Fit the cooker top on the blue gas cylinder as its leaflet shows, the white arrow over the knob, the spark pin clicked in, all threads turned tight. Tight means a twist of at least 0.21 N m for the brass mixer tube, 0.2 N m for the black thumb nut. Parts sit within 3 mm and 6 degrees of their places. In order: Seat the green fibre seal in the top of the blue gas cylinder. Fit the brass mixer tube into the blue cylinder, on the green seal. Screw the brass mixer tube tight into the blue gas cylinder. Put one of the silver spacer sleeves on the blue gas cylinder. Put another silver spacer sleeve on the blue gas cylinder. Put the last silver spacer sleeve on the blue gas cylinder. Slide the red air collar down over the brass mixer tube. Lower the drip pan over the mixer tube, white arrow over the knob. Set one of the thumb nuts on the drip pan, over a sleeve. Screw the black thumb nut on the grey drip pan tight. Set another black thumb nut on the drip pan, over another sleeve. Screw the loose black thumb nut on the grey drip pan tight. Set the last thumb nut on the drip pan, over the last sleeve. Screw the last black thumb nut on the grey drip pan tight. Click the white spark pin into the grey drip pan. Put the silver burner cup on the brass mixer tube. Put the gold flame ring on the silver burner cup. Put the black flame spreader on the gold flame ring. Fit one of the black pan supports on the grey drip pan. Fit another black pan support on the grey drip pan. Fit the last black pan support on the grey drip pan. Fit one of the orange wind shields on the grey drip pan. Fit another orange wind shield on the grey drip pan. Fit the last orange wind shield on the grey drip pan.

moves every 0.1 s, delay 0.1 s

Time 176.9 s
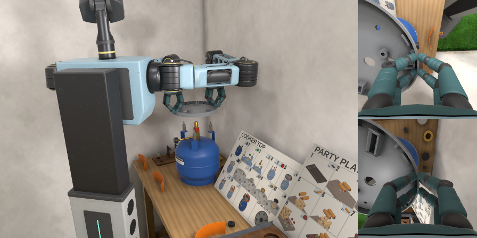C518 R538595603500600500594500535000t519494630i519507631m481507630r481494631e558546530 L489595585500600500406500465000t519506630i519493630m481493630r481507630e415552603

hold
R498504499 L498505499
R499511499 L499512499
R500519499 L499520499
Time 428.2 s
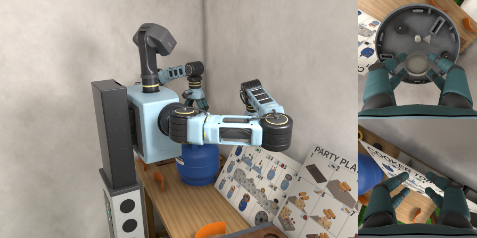C518 R575616542517596521577500436032t519476631i519524631m481524631r481476631e566577456 L514605594500600500423500563040t519528631i519472631m481472631r481528631e462569647

L499508500
L499510500
L499510499
L499508499
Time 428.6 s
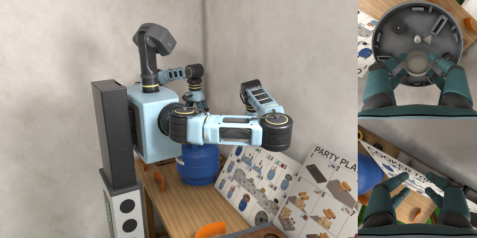C518 R575616542517596521577500436032t519476631i519524631m481524631r481476631e566577456 L514609594500600500423500563040t519528631i519472631m481472631r481528631e461569647

L499505499
hold
hold
hold
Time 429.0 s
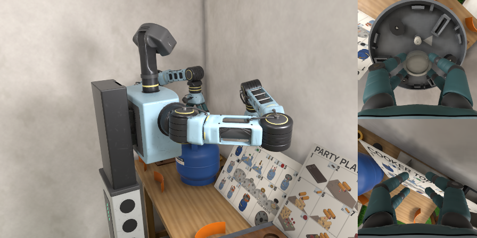C518 R575616542517596521577500436032t519476631i519524631m481524631r481476631e566577456 L514610594500600500423500563040t519528631i519472631m481472631r481528631e461570647

Lt500495499i501508498m501508498r501492498
Lt500499500i500500501m500500501r500500501
Lt500502500i500498500m500498500r500502500
Lt500504500i500496500m500496500r500504500
L499494499t500506500i500495500m500495500r500506500
L500486500t499506500i500495500m500494500r500506500
L502476503500501500500t499503500m500497500r500504500
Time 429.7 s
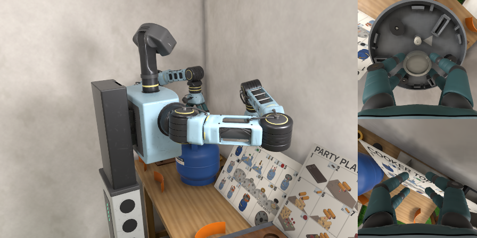C518 R575616542517596521577500436032t519476631i519524631m481524631r481476631e566577456 L514610594500600500423500563048t519532631i519468631m481468631r481532631e461570647

L506472510500502500500r500501500
L516473524500504500500
L527479539500505500500
L537491553501505500500
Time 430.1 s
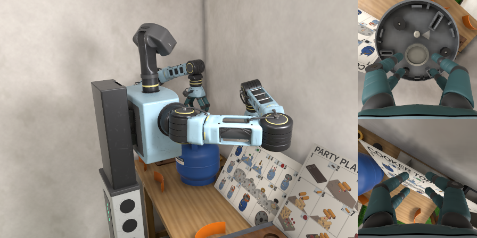C518 R575616542517596521577500436032t519476631i519524631m481524631r481476631e566577456 L516602597500600500424500565054t518535631i519465631m481465631r481535631e462568647

L543504562501506500500e503504500
L545518566501506499500
L544529566501506499500
L540544560501506499500
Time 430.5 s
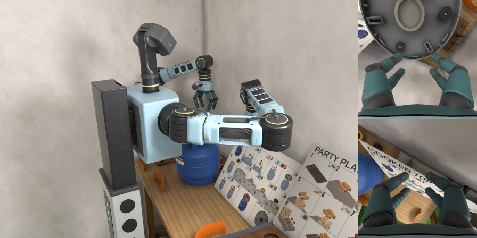C518 R575616542517596521577500436032t519476631i519524631m481524631r481476631e566577456 L531602619499600499429500570054t518535631i519465631m481465631r481535631e463570647

L534557551502506499500
L526569539502507499500
L518578528502507498500e507524498
L510583516501507499500e504524498
